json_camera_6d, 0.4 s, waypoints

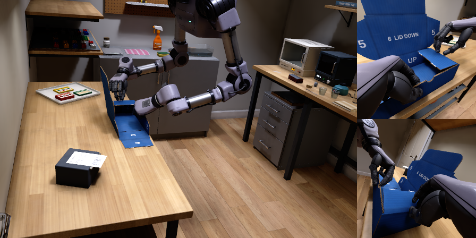R -288 -105 1614, 1 100 -7, -23 -7 -97, 11, tips 20 39 121, 22 66 125, 5 65 126, -11 41 66, -27 38 60. L -177 -22 1529, -19 53 83, 98 4 20, 0, tips 15 -40 124, 21 -53 125, 5 -50 124, -12 -43 55, -28 -40 51. Base. Camera 1485, 11 -91 -40
{"right": {"position": [-0.288, -0.105, 1.614], "rotation": [0.972, -0.029, -0.231, -0.233, -0.068, -0.970], "gripper": 0.011, "thumb": [0.020, 0.039, 0.121], "index": [0.022, 0.066, 0.125], "middle": [0.005, 0.065, 0.126], "ring": [-0.011, 0.041, 0.066], "little": [-0.027, 0.038, 0.060]}, "left": {"position": [-0.177, -0.022, 1.529], "rotation": [-0.070, -0.849, 0.524, 0.979, 0.044, 0.201], "gripper": 0.000, "thumb": [0.015, -0.040, 0.124], "index": [0.021, -0.053, 0.125], "middle": [0.005, -0.050, 0.124], "ring": [-0.012, -0.043, 0.055], "little": [-0.028, -0.040, 0.051]}, "base": [0.000, 0.000, 0.000]}

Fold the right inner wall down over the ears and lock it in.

{"right": {"position": [-0.288, -0.098, 1.611], "rotation": [0.928, -0.047, -0.370, -0.359, 0.153, -0.921], "gripper": 0.032, "thumb": [0.011, 0.018, 0.126], "index": [0.022, 0.066, 0.125], "middle": [0.005, 0.065, 0.126], "ring": [-0.012, 0.040, 0.066], "little": [-0.027, 0.038, 0.060]}, "left": {"position": [-0.177, -0.016, 1.532], "rotation": [-0.072, -0.847, 0.526, 0.978, 0.043, 0.202], "gripper": 0.000, "thumb": [0.015, -0.067, 0.111], "index": [0.020, -0.038, 0.118], "middle": [0.005, -0.042, 0.119], "ring": [-0.012, -0.042, 0.056], "little": [-0.027, -0.040, 0.051]}, "base": [0.000, 0.000, 0.000]}
